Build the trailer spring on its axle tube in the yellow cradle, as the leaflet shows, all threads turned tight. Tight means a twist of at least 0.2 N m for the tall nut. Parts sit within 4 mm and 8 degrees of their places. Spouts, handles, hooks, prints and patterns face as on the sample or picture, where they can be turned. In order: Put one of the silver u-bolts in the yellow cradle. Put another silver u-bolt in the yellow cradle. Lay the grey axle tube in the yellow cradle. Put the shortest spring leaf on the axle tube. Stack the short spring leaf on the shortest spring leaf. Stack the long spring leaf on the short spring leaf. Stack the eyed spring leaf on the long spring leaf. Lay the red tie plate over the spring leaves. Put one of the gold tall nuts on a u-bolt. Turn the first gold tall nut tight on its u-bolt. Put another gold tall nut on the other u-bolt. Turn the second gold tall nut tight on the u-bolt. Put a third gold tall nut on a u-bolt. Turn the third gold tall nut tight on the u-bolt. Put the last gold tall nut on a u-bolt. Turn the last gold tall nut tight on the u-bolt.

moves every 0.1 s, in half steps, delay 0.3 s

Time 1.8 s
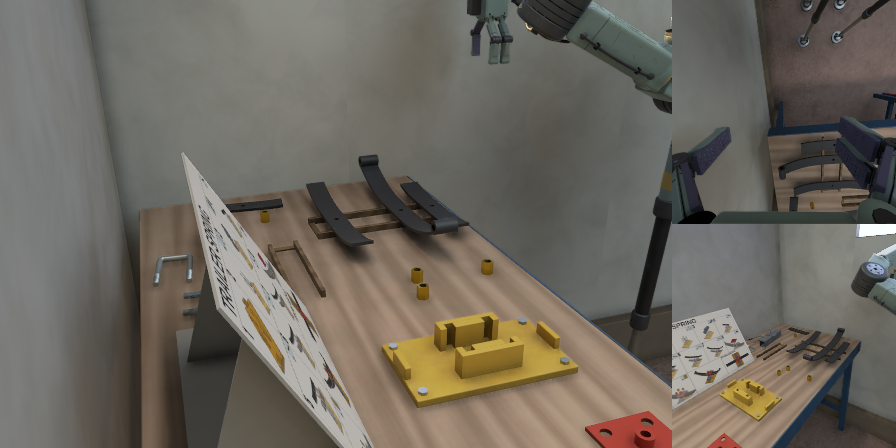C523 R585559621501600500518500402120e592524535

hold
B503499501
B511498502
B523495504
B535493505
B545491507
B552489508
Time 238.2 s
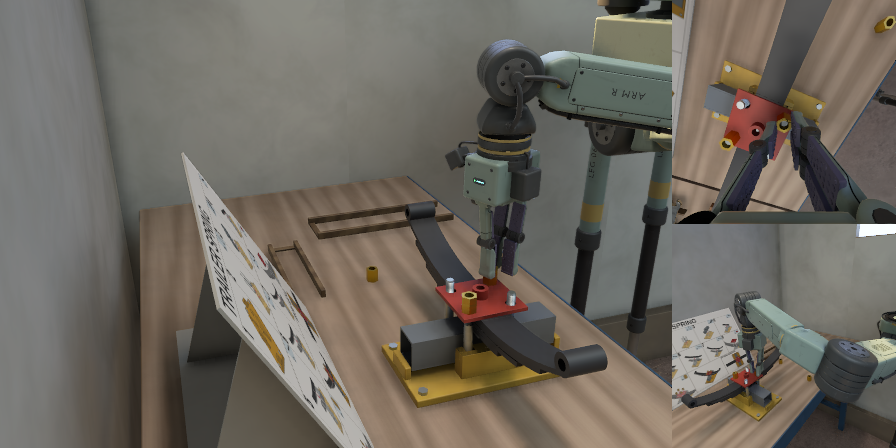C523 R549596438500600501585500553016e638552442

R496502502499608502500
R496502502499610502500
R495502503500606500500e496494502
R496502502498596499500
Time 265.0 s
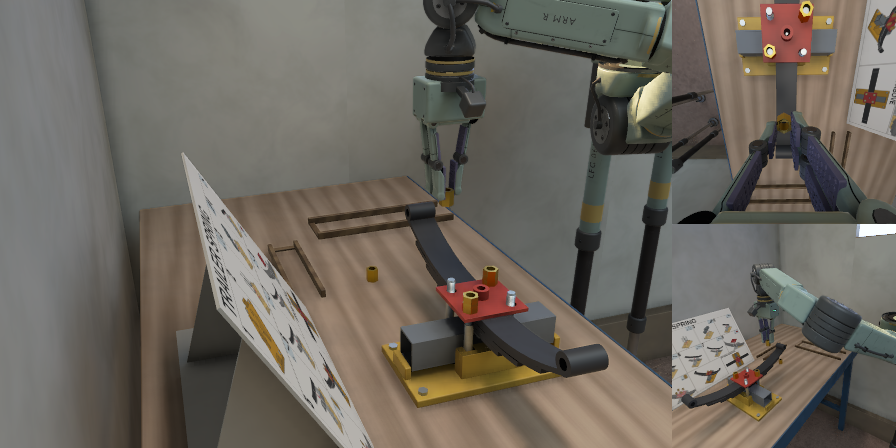C523 R535577460500600501405500469016e623536448

R501534439498434499500
R504530451499448502500
R504520464499462502500
R504512480500478500500
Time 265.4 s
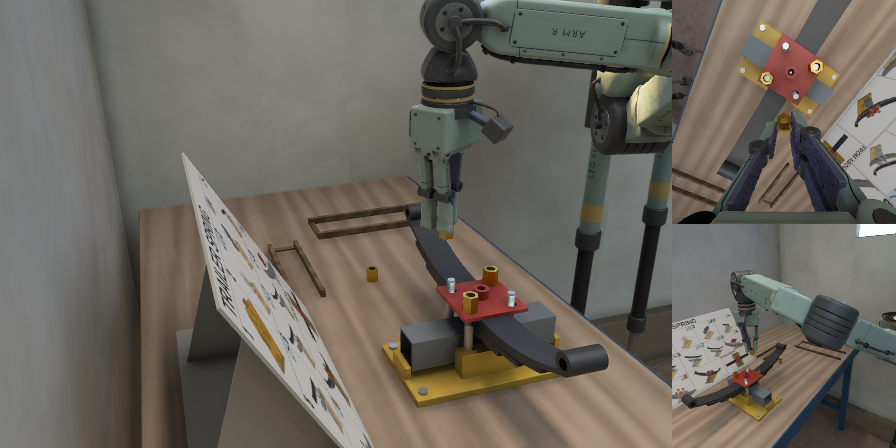C523 R533582443501600501436501423016e622535448

R500504490500490500500
R500502497
hold
hold
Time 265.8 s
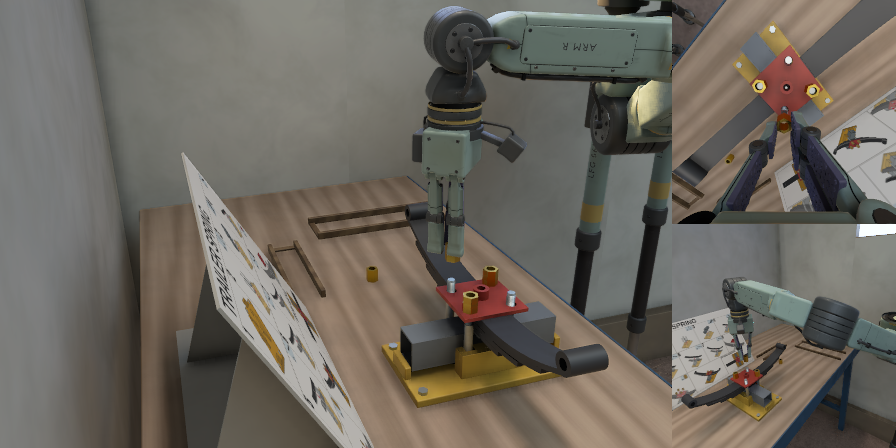C523 R533586436500600501457500410016e623535448

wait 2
R502504501
R502508501
R503510500
R501510498498498499500
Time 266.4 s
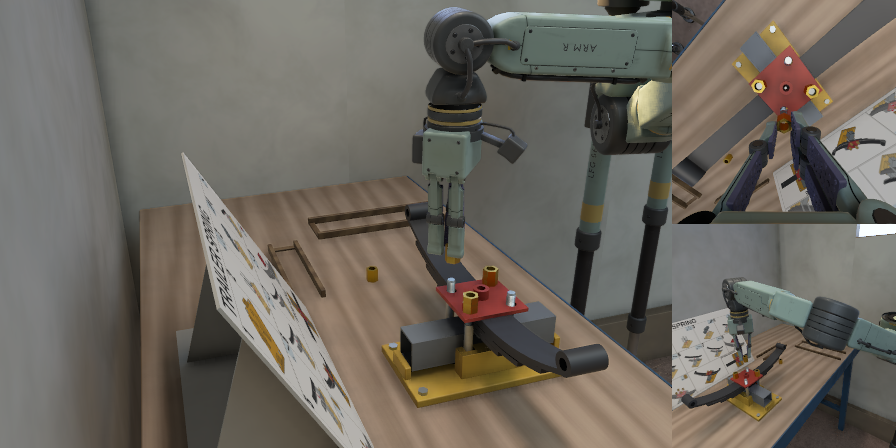C523 R533586436500600500457500410016e623535448

R500510500
R499510502
R500510500
R500510500
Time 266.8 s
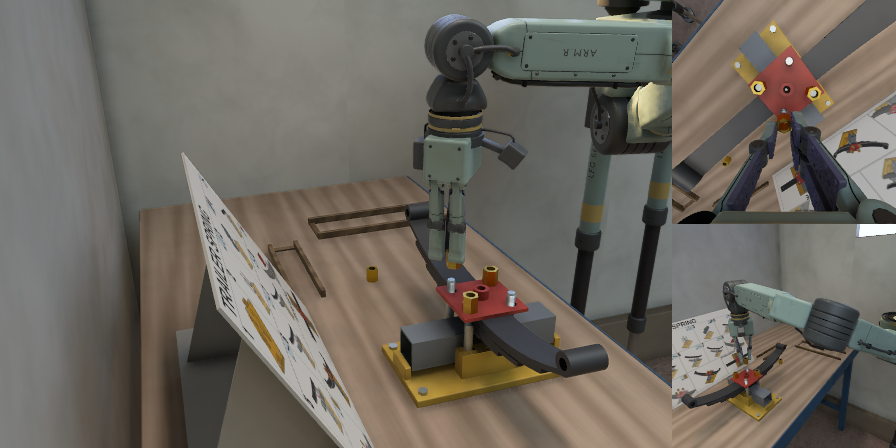C523 R534588436500600500458500409016e623536448

R500510500
R500510500
R500510500
R500510500
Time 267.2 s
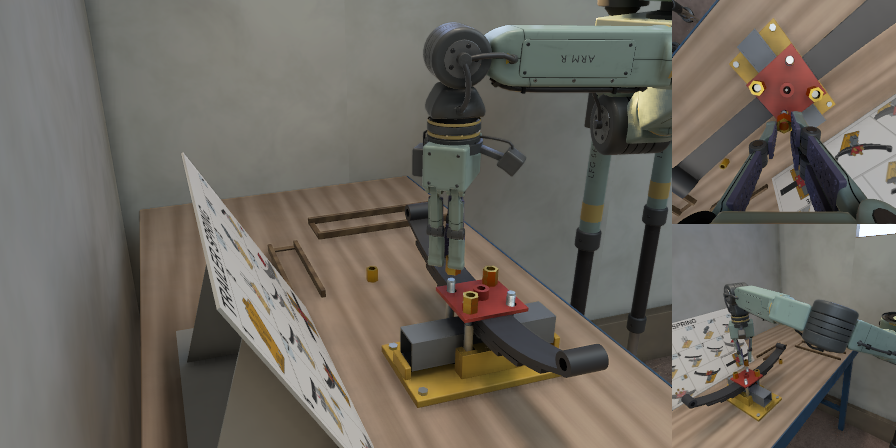C523 R534591436501600500458500409016e623537447

R500510500
R500510500
R500510500
R501510498
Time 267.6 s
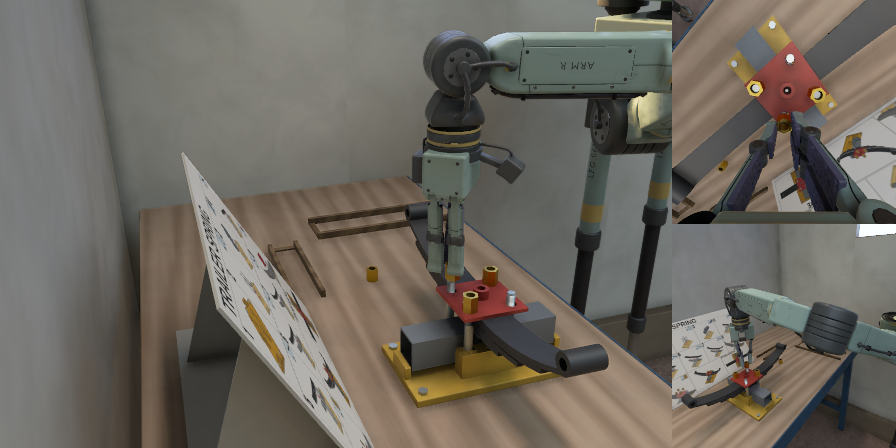C523 R534593436500600500458500409016e623538447

R501512498500500500500
R501510498
R503510500
R500500500
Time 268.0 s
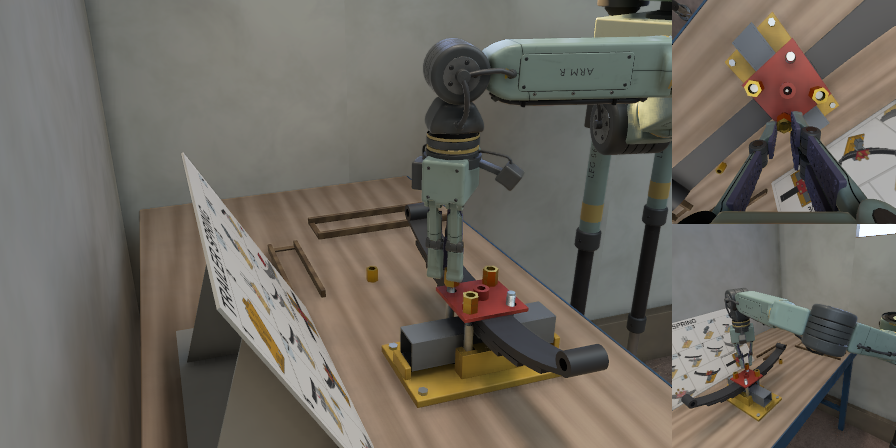C523 R533595436500600500458500409016e623538447

R501500498
hold
hold
hold
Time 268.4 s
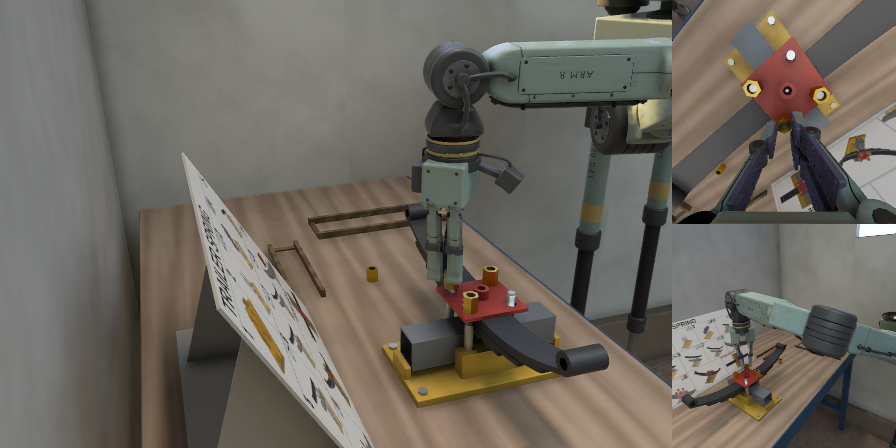C523 R533596437500600500458500409016e623539446

hold
R504500501500544500500
R506500502498588499500
R506500502498604499500
R507500501498608499500
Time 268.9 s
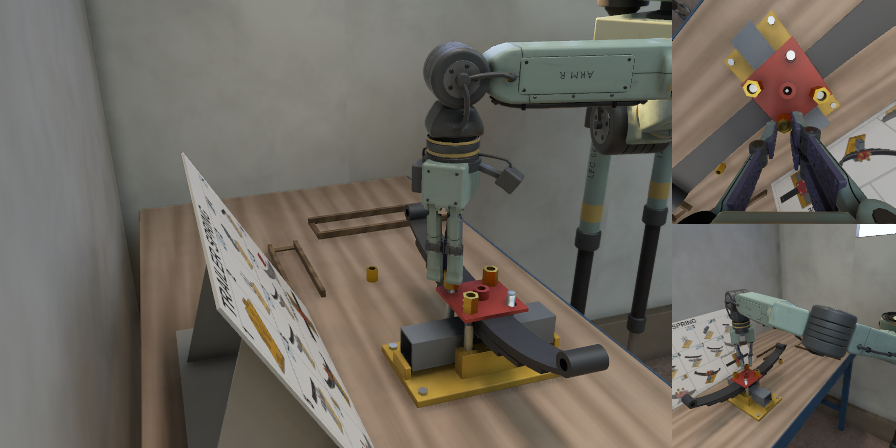C523 R533596437500600500454500411016e624539446

R507500501498608499500
R508500499498606499500
R508500499498606499500
R507500498498608499500
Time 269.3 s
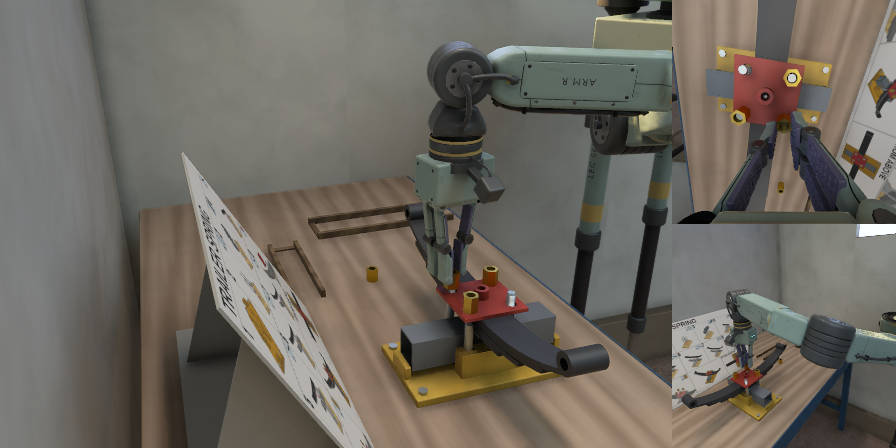C523 R534596437500600500405500469016e625543444

R508500496498608499500
R507500495498606499500
R507500495498606499500
R505500494498610499500e498526493
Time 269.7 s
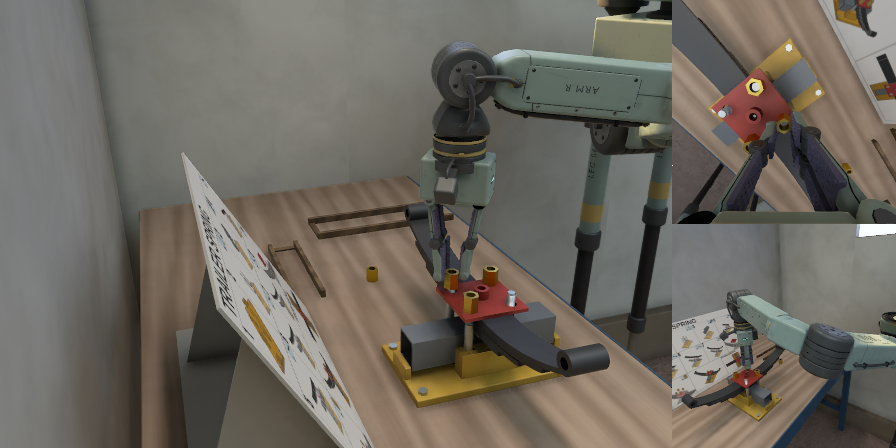C523 R535596437500600500411500546016e625548443

R504500493498608499500e501508498
R504500493498608499500e503492503
R502500491498608499500e500500500
R501500493498606499500e497510497
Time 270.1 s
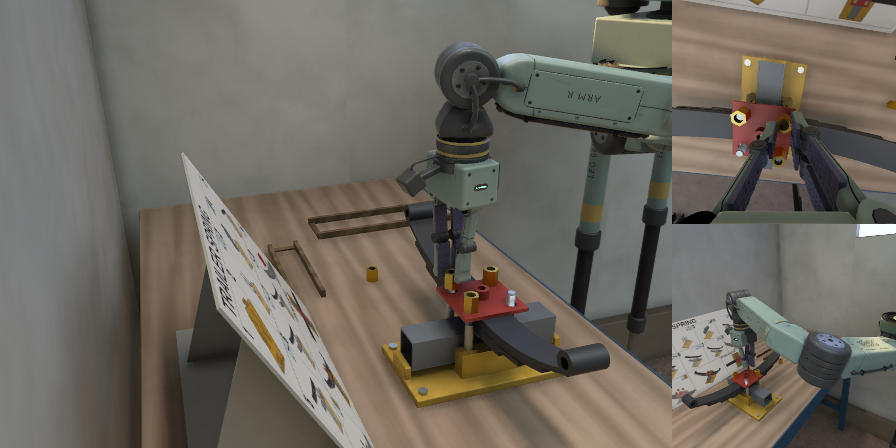C523 R536596436500600500470500595016e625553441

R501500493497608500500e500498500
R499500494497608500500e500488503
R498500493498610499500
R497500495498606499500
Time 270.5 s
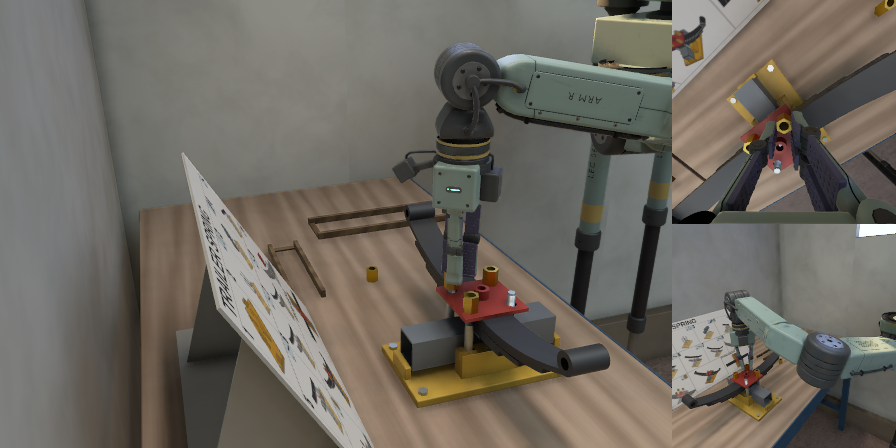C523 R536596435500600500547500588016e625553441

R495500496498606499500e496506499
R497500497497610500500e500486503
R497500497497606500500
R496500499497606500500
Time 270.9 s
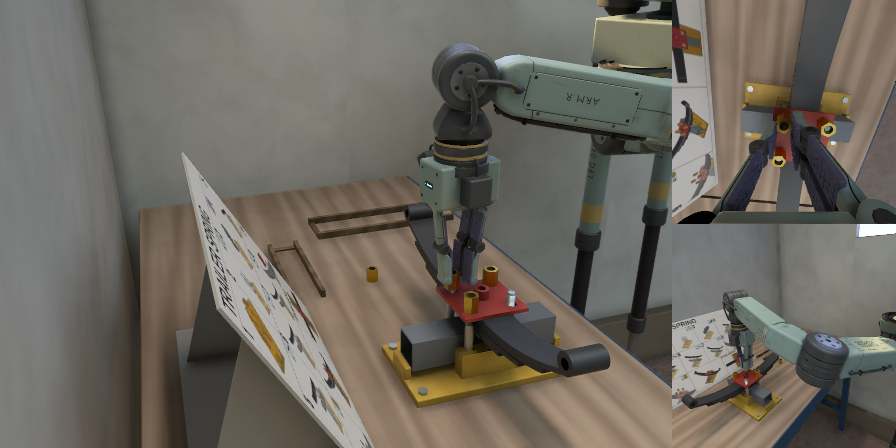C523 R535596434500600501593500538016e624554441

R497500500498608499500
R497498500498606499500
R499498502500596500500
R499498502500578500500
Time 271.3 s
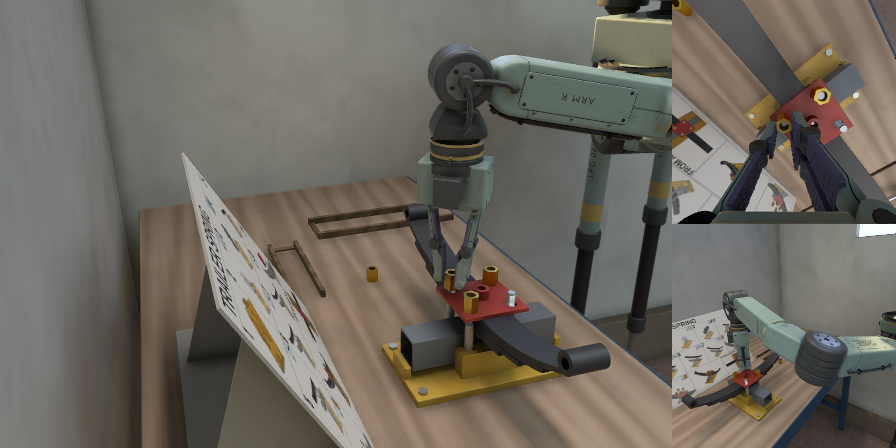C523 R534596435500600500587500451016e623553441

R500498500499550502500
R500498500499524502510
hold
hold
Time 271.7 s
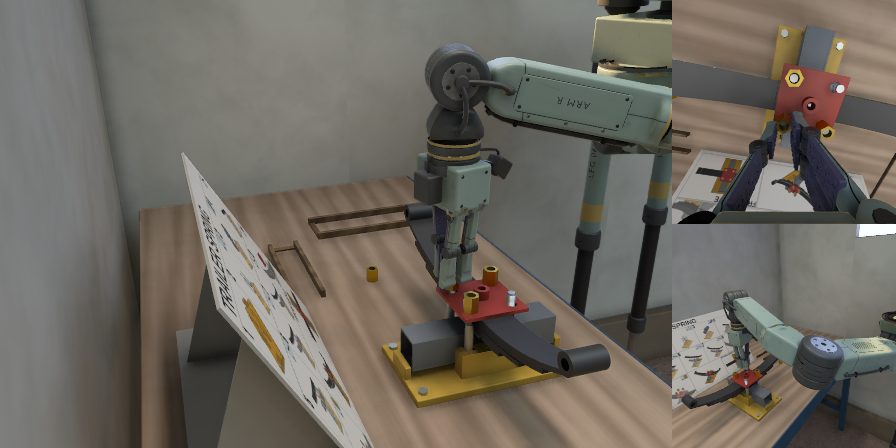C523 R533596435500600500541500409016e621556441

R500500500
R500500500500494500500
R501500498500454500500e508472506
R503500497500412500500e510454510
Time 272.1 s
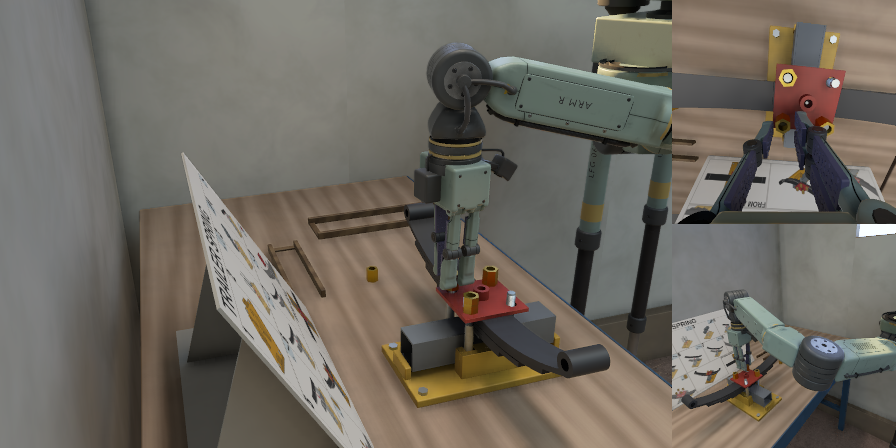C523 R534596435500600500535500406027e622557441

R505500497502392501500
R505500497502388501500
R505500497502388501500
R504500498500386500500e507488504
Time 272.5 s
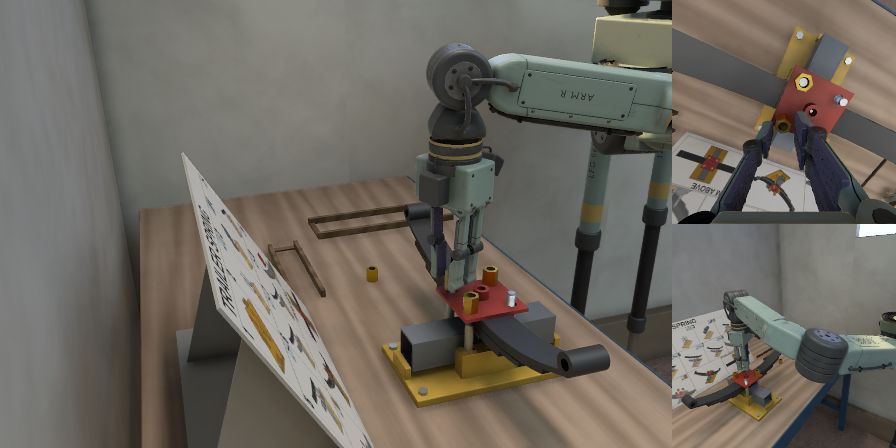C523 R534596435500600499572500430027e623552442

R506500499500386500500
R506500502502388501500
R506500502500388503500
R505500504500390500500
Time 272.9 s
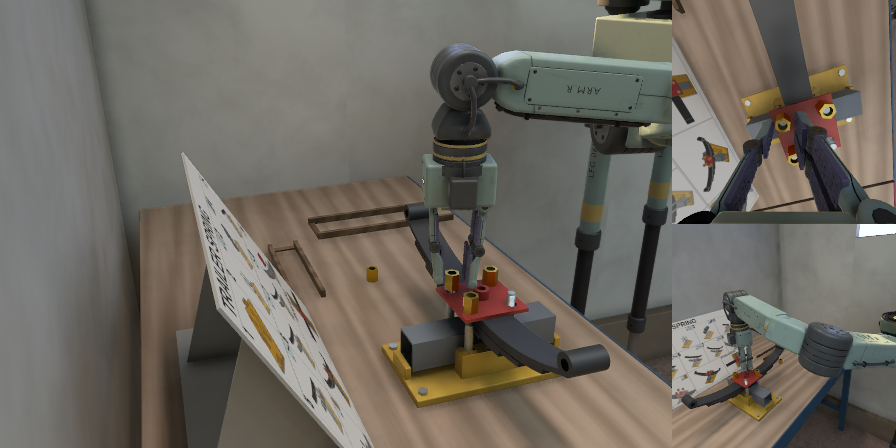C523 R535596434500600500600500506027e624548443

R505500504502390501500
R503500505502388501500e503494503
R502498504502388501500e501514496
R501500506500386500500
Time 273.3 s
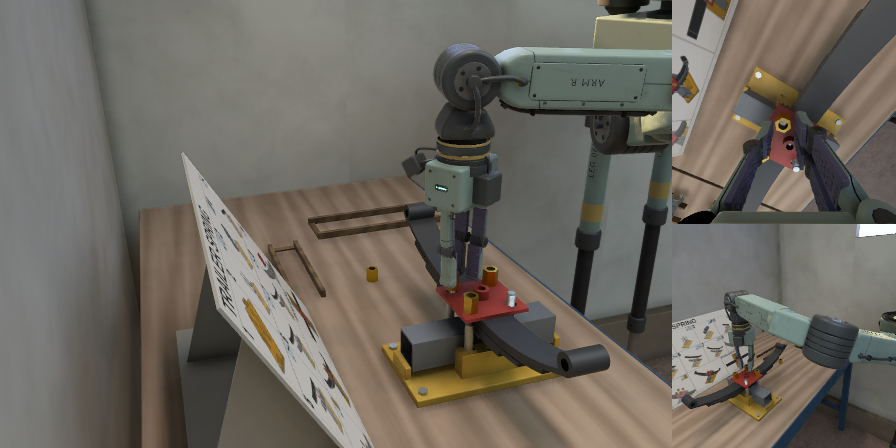C523 R536596435500600500562500579027e626543444

R499500507500390500500e498502499
R498500506500390500500e497506497
R496502505502388501500
R496500505502388501500e498502499
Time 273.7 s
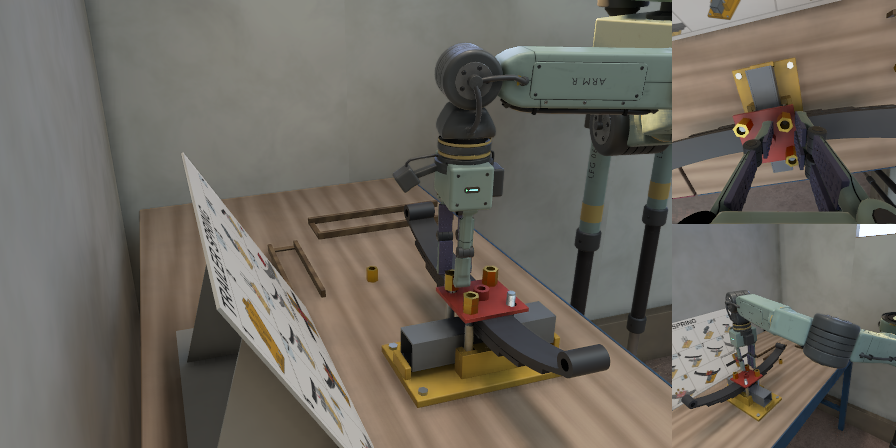C523 R537596436500600499483501598027e627542445

R496498505499386502500e497506497
R494500501500390500500
R494500501502388501500e493502499
R494498501502390501500
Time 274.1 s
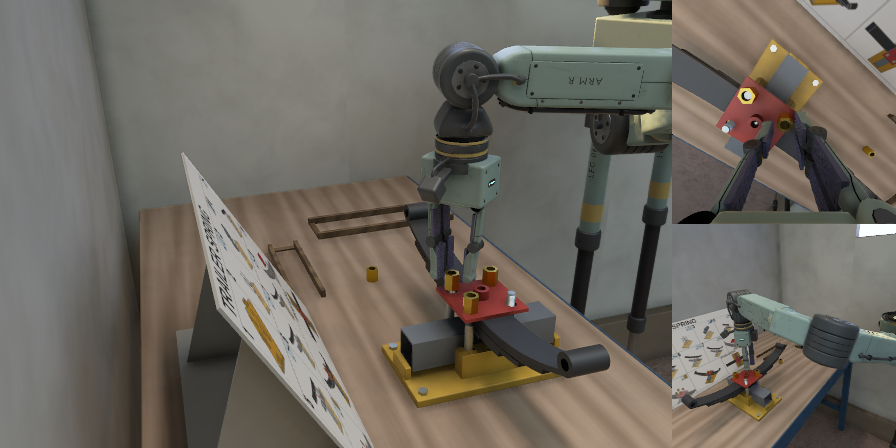C523 R536596437500600500416500554027e626543445

R496502499502388501500e496496502
R494500498500392500500e496506499
R494500498500412500500
R497500497500436500483
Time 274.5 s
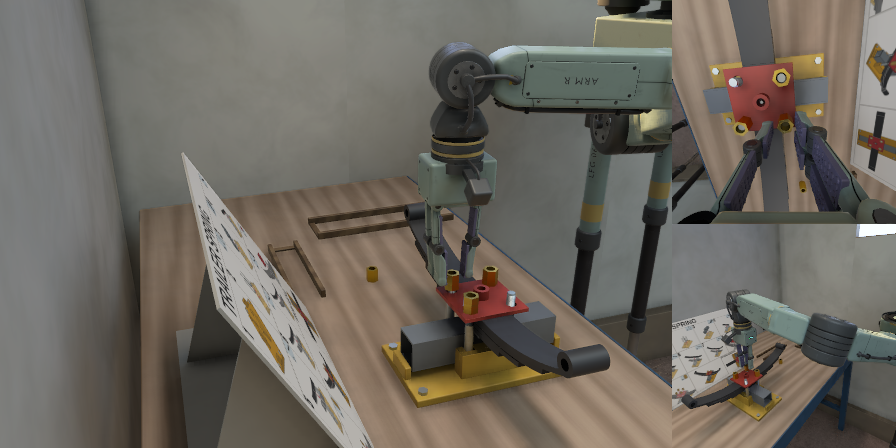C523 R535596437500600500404500473027e625542445

R498498499500466500500
R500500500
hold
R500502500500500500500
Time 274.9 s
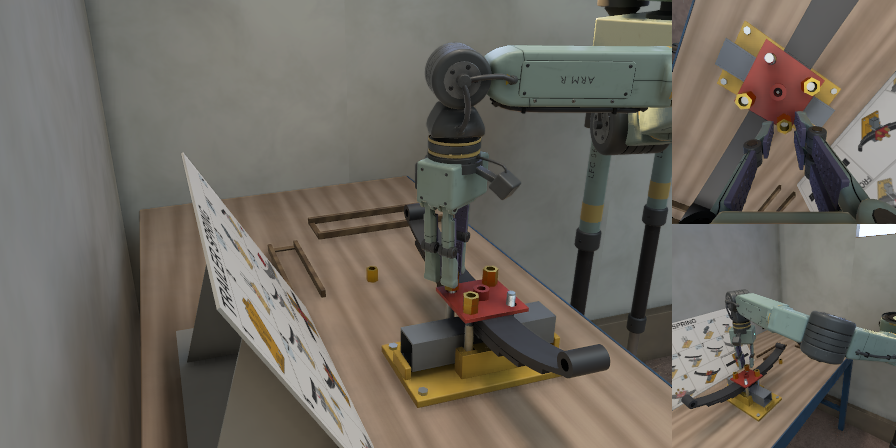C523 R534596437500600500435500424024e624542445

hold
hold
hold
hold
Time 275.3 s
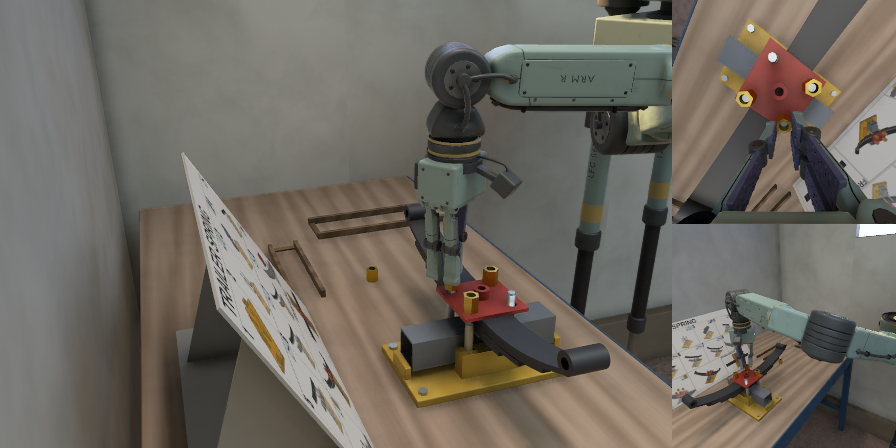C523 R534596437500600500437500423017e624541445

hold
R502502501500546500500
R506502502500592500500e505528488
R506502502500608500500
R506502502498610499500
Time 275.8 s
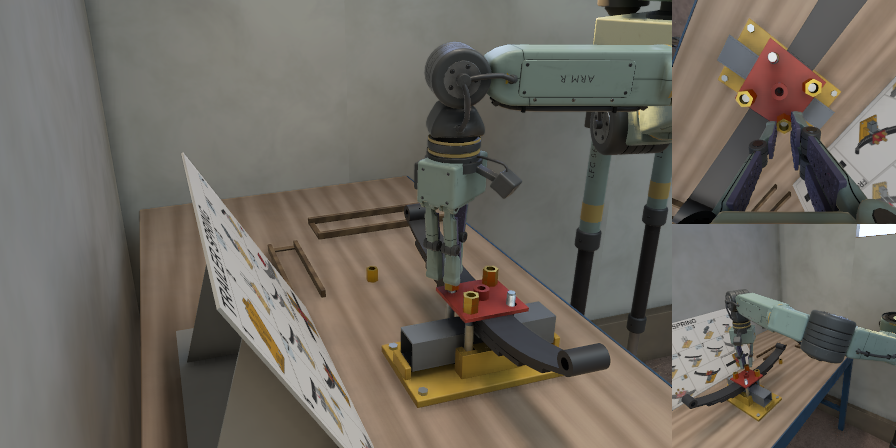C523 R534596437500600500437500423017e624541445

R507502501498608499500
R507502498500610500500
R507502498500612500500
R507502498498612499500
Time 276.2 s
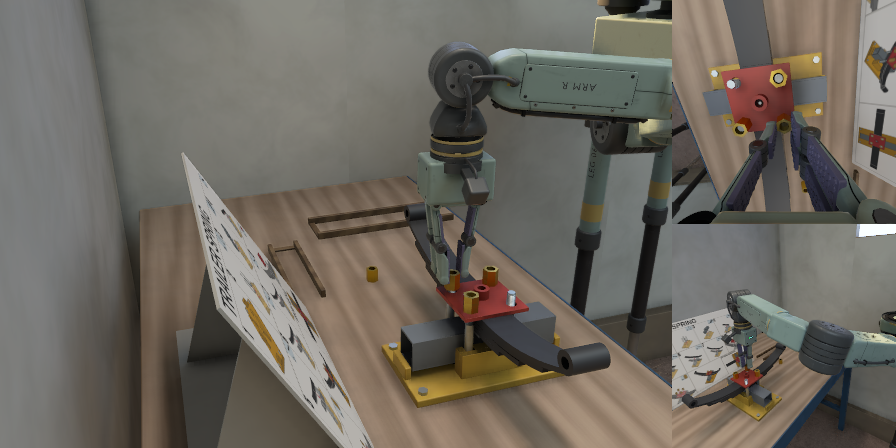C523 R535596437500600499400500496017e625546443

R507502495498612499500
R505500494500608497500
R505502494500610497500e503502500
R504502493498610499500e502496501
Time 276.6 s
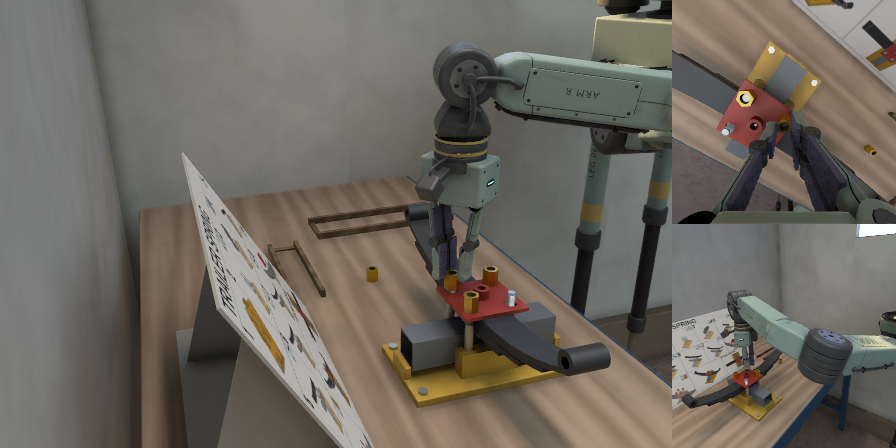C523 R536596437499600499429500571017e625551442

R504500493498610499500
R501500493498610499500
R501502493498610499500e499492502
R501502493498610499500
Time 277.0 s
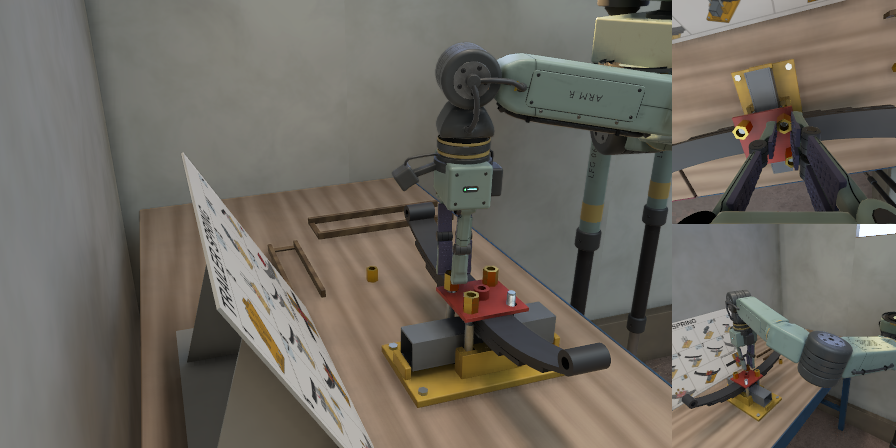C523 R536596436499600500504500600017e625553442

R498502493498610499500
R498502493498610499500
R497502495498610499500e497490503
R497502497497608500500e502482504
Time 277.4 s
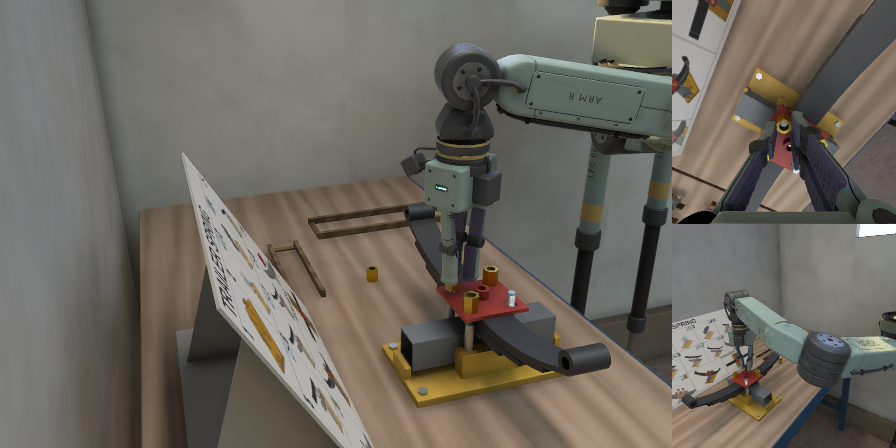C523 R536596435500600500576500565017e625553441

R497502497497610500500
R496502499497610500500
R496502499498608499500e499498502
R497502500498610499500e502486504
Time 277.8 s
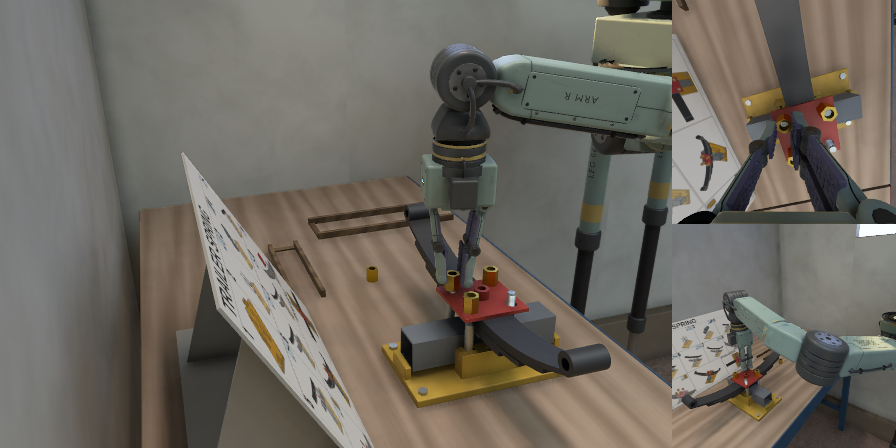C523 R535596435500600500599500488017e624553442

R499502502498594499500
R499500502498576499500
R500500500498548499500
R500500500498520499510
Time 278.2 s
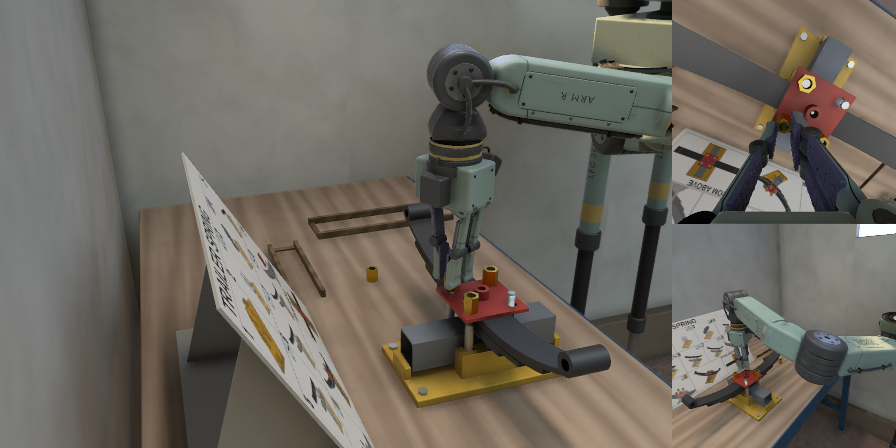C523 R534596435500600500567500426017e623553442

R500500500497506500500
hold
R500500500500500500500
R500500500500492500500
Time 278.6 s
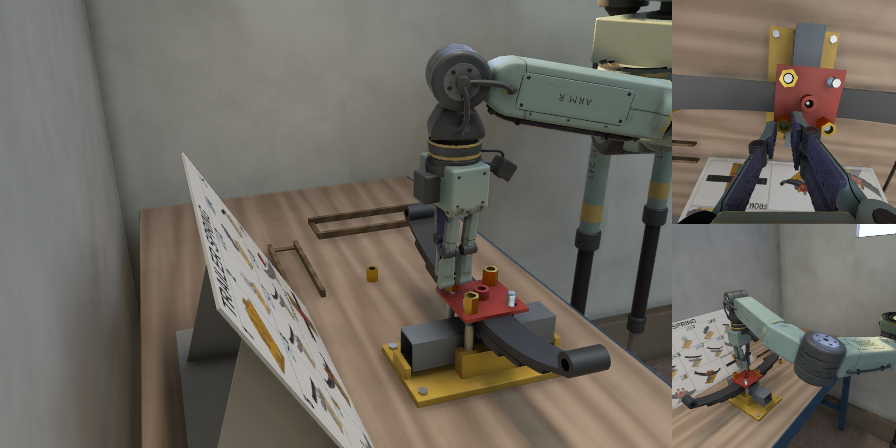C523 R534596435500600500534500406019e622554442

R501500498500454500500
R503500497502412501500
R504500495502390501500
R504500495500390500500
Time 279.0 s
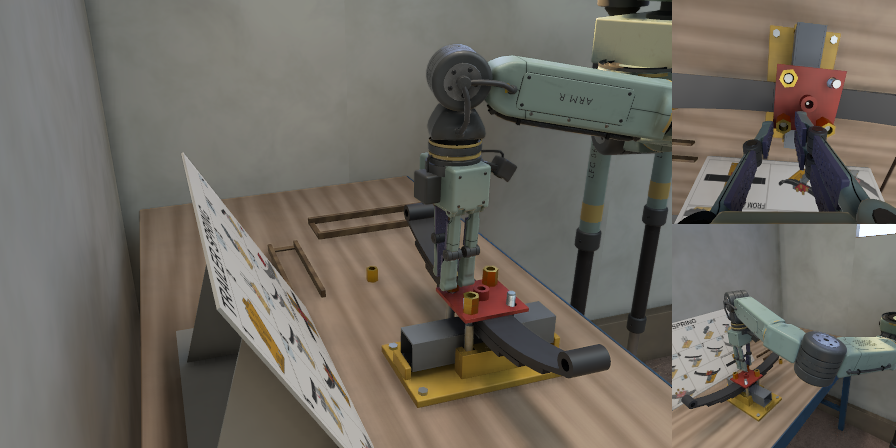C523 R534597435500600499539500408027e622554442

R505500497500390500500
R507500498502386501500
R506500499502388501500
R504500501500390500500
